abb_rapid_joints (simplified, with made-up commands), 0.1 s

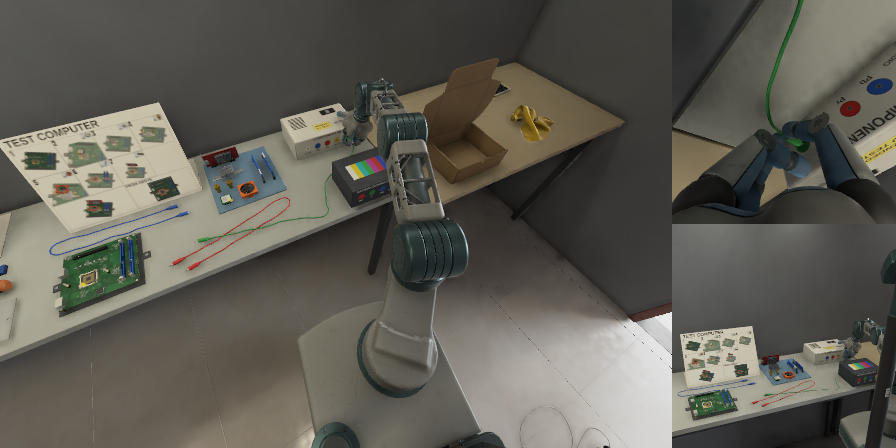R joints 35 -25 67 42 -10 52 -10, 817 -157 50, 34 5 -94, 92 16 35, 78, tips 0 28 121, 10 0 155, 0 125 136, -10 0 155. Torso joints 571. Base. Camera 8 143 731, 54 -16 -82, -28 -96 0
MoveAbsJ [34.7,-25.1,66.9,41.8,-10.3,51.6,-10.0], v10, fine, tool0;
g_MoveTo 78.4;
Set_thumb [0.0,28.0,121.0];
Set_index [10.0,0.0,154.6];
Set_middle [0.0,125.4,136.2];
Set_ring [-10.4,0.0,154.8];
Set_torso [570.7];
Set_base [0.0,0.0,0.0];

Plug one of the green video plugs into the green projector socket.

MoveAbsJ [34.4,-24.9,67.1,41.4,-10.3,51.5,-10.0], v20, fine, tool0;
g_MoveTo 78.3;
Set_index [-5.5,0.0,145.1];
Set_middle [0.0,125.3,136.1];
Set_ring [5.3,0.0,145.3];
Set_base [0.1,0.0,0.0];
